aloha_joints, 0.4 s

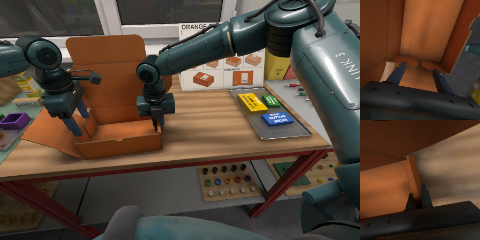R joints 112 15 -125 86 115 -65 67, 492 -65 830, 1 0 -100, -13 -99 0, 10. L joints 103 33 -102 85 100 -87 -47, 519 165 888, 1 1 -100, -99 13 -1, 68. Torso joints 276. Base. Camera 106 -25 1210, 71 -21 -67, -29 -96 0
[1.798, 0.580, -1.775, 1.489, 1.754, -1.511, -0.815, 0.62, 1.961, 0.255, -2.179, 1.508, 2.012, -1.130, 1.166, 0.09, 0.276, 0.000, 0.000, 0.000]

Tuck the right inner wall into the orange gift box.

[1.794, 0.574, -1.775, 1.475, 1.761, -1.523, -0.824, 0.63, 1.943, 0.248, -2.184, 1.498, 2.009, -1.122, 1.164, 0.07, 0.275, 0.000, 0.000, 0.000]
